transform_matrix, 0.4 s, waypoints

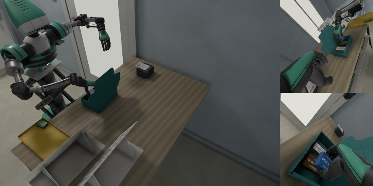R 575 -82 934, 20 -3 -98, 13 99 0, 50, tips 15 13 125, 21 79 126, 4 78 125, -12 78 121, -27 75 109. L 458 275 1086, 12 -12 -99, -69 70 -17, 50, tips 14 -15 124, 21 -79 125, 4 -80 125, -13 -80 122, -27 -82 109. Base. Camera 1357 -885 1931, -32 65 -69, 90 43 -1
right matrix: -0.972 0.127 0.200 0.575 0.125 0.992 -0.027 -0.082 -0.201 -0.001 -0.980 0.934; gripper: 0.050; thumb: 0.015 0.013 0.125; index: 0.021 0.079 0.126; middle: 0.004 0.078 0.125; ring: -0.012 0.078 0.121; little: -0.027 0.075 0.109
left matrix: -0.714 -0.690 0.117 0.458 -0.700 0.704 -0.120 0.275 0.001 -0.168 -0.986 1.086; gripper: 0.050; thumb: 0.014 -0.015 0.124; index: 0.021 -0.079 0.125; middle: 0.004 -0.080 0.125; ring: -0.013 -0.080 0.122; little: -0.027 -0.082 0.109
base: 0.000 0.000 0.000

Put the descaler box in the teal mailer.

right matrix: -0.970 0.124 0.207 0.576 0.122 0.992 -0.023 -0.079 -0.208 0.003 -0.978 0.883; gripper: 0.036; thumb: 0.015 0.031 0.122; index: 0.021 0.069 0.124; middle: 0.004 0.073 0.125; ring: -0.012 0.076 0.122
left matrix: -0.716 -0.688 0.118 0.457 -0.698 0.705 -0.122 0.274 0.001 -0.170 -0.985 1.087; thumb: 0.015 -0.014 0.124
